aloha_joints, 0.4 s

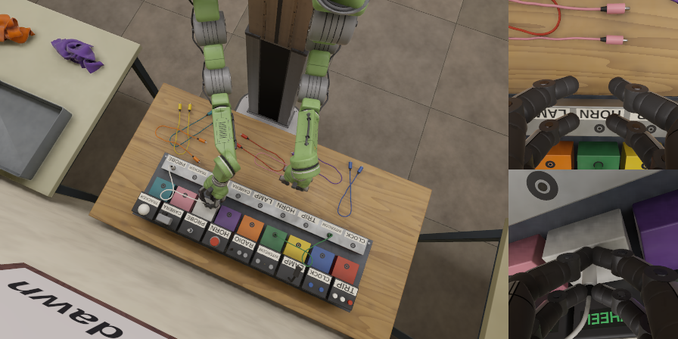R joints -30 17 21 58 3 -91 -11, 621 7 75, 47 -17 -86, 34 94 0, 0, tips 18 -5 145, 18 4 146, -18 5 145, -18 -13 146. L joints 13 -26 72 67 63 -152 -40, 435 283 163, -3 0 -100, 1 100 0, 24, tips 18 20 147, 18 -20 147, -18 -20 147, -18 20 147. Torso joints 785. Base. Camera 704 236 1237, -23 -10 -97, -39 92 0
[0.232, -0.449, 1.257, 1.164, 1.103, -2.653, -0.706, 0.19, 0.018, 0.020, 0.147, 0.018, -0.020, 0.147, -0.018, -0.020, 0.147, -0.018, 0.020, 0.147, -0.531, 0.290, 0.373, 1.005, 0.060, -1.586, -0.190, 0.00, 0.018, -0.005, 0.145, 0.018, 0.004, 0.146, -0.018, 0.005, 0.145, -0.018, -0.013, 0.146, 0.785, 0.000, 0.000, 0.000]

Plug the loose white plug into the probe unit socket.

[0.374, -0.433, 1.371, 0.887, 1.114, -2.776, -0.815, 0.19, 0.018, 0.020, 0.147, 0.018, -0.020, 0.147, -0.018, -0.019, 0.147, -0.018, 0.019, 0.147, -0.580, 0.200, 0.442, 1.162, 0.136, -1.776, -0.118, 0.17, 0.018, -0.020, 0.147, 0.018, 0.020, 0.147, -0.018, 0.021, 0.147, -0.018, -0.020, 0.147, 0.787, 0.000, 0.000, 0.000]
